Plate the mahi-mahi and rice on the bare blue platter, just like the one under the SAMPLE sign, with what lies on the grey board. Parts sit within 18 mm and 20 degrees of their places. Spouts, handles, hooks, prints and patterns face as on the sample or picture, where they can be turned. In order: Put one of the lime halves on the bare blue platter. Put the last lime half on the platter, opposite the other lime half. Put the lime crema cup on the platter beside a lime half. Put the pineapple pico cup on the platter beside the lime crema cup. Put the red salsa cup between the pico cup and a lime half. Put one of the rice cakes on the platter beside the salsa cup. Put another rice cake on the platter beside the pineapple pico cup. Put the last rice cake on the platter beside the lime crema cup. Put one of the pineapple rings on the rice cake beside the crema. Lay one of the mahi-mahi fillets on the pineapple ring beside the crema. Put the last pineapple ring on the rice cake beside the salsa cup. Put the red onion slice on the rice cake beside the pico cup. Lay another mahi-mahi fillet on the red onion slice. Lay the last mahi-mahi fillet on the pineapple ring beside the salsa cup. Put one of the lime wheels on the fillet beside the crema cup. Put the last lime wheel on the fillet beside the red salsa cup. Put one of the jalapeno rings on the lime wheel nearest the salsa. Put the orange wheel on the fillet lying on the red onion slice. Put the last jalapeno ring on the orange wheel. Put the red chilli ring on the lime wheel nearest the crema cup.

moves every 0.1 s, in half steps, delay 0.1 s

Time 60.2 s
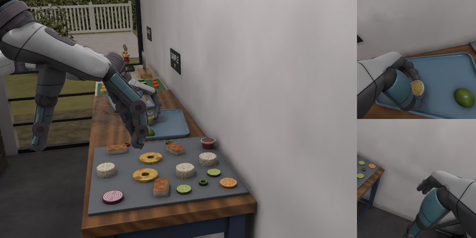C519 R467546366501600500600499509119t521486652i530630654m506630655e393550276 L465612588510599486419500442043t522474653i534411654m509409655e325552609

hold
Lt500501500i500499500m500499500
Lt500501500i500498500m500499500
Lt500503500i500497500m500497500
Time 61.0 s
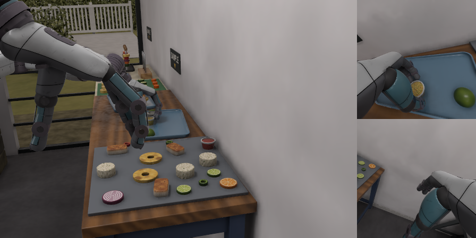C519 R467546366501600500600499509119t521486652i530630654m506630655e393550276 L465613588510599486419500442054t522479653i534406654m509404655e325552609

L500474500i500496500
L502462498500506500500
L503452497502514502500
L507444492505522503500
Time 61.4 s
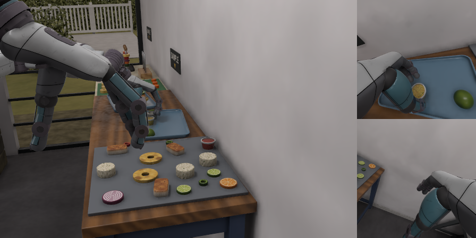C519 R467546366501600500600499509119t521486652i530630654m506630655e393550276 L465607588510599486418501443062t521483653i534401655m509401655e325551609

L515436484505532503500
L523438474507538503500
L532444466507540505500
L540456456509540504500
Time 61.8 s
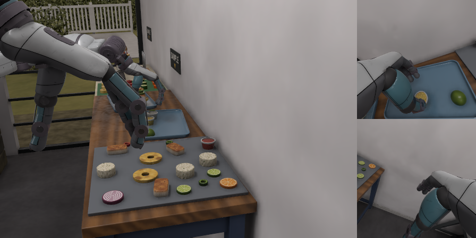C519 R467546366501600500600499509119t521486652i530630654m506630655e393550276 L467595585506599489408501462062t521483653i534401655m509401655e328551609

Re502500500 L546468449509540502500e563498496
L550480446508540500500
L550488446508540500500
L547498445508540500500
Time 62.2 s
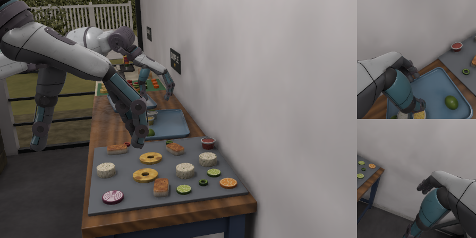C519 R467546366501600500600499509119t521486652i530630654m506630655e393550276 L476587575501600495400501491062t521483653i534401655m509401655e341551608

L549498444508538498500
L549500442508538498500
L547502443508540498500e566502485
L547500443507540496500e564498484
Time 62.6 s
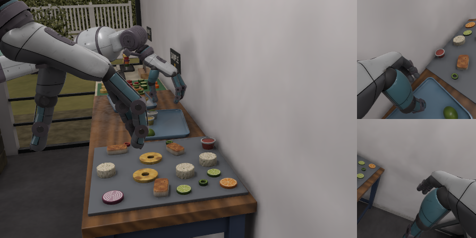C519 R467546366501600500600499509119t521486652i530630654m506630655e393551276 L487587564501600501402500520062t521483653i534401655m509401655e356553606

L547498445507540496500
L547500445507540496500
L545502445507538494500
L543500443507538494500
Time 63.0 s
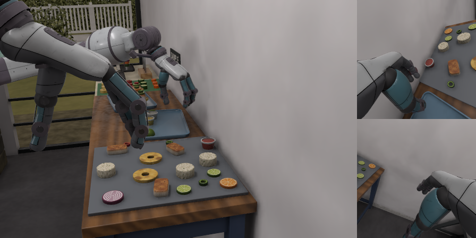C519 R467546366501600500600499509119t521486652i530630654m506630655e394551276 L497587552504600507412500548062t521483653i534401655m509401655e370554602

L541500444507540494500
L539500442507540494500e560502473
L537504443505540493500e554502474
L539508444505540493500
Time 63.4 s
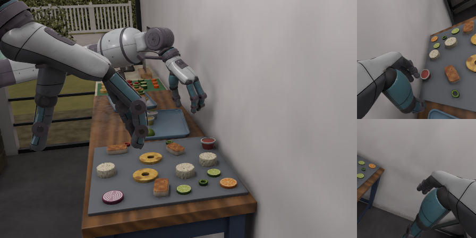C519 R467546366501600500600499509119t521486652i530630654m506630655e394551276 L506587540511599510430500571062t521483653i534401655m509401655e383555596

L546516447505538493500
L548526450504538491500
L546540457504540491500
L536550468503536493500
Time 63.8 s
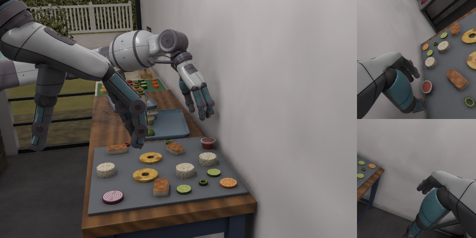C519 R467546366501600500600499509119t521486652i530630654m506630655e394551276 L516590528519598509453501588062t521483653i534401655m509401655e395558589

L526552478501528494500e528522478
L516550488501516496500
L507542496502506498500
L502536498
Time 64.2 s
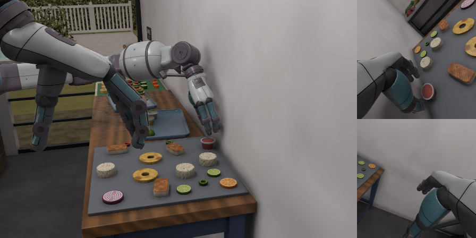C519 R467546366501600500600499509119t521486652i530630654m506630655e394551276 L522600523525597506473501596062t521483653i534401655m509401655e402563584

L500524498
L500512498
L500506500
hold
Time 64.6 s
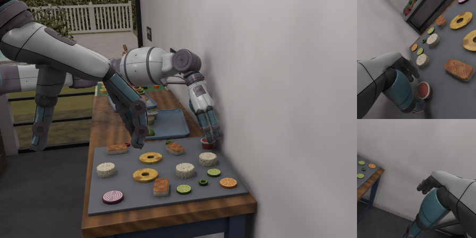C519 R467546366501600500600499509119t521486652i530630654m506630655e394551276 L522606523525597507473501596062t521483653i534401655m509401655e402565584

hold
hold
L502516498
L502530498t500497500i500502500m500502500
